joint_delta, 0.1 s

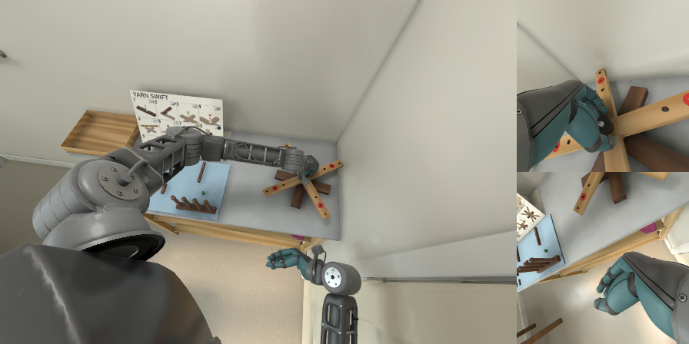R joints 14 14 -49 99 60 -88 55, 252 79 172, -87 36 -33, 46 37 -80, 10, tips 15 34 125, 21 59 125, 4 59 125, -12 60 122. L joints 28 45 -52 85 24 -48 49, 574 307 91, -1 0 -100, -100 -8 1, 43, tips 15 -18 124, 24 -76 125, 7 -76 125, -10 -40 66. Torso joints 552. Base. Head 61 62. Camera 192 56 877, 23 41 -88, 87 -49 0

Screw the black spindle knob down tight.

Rt500500499i500500500m500500500r500500500 L475417557491348318732501t500500500i500500500m500500500r500500500 B500500500 E500500
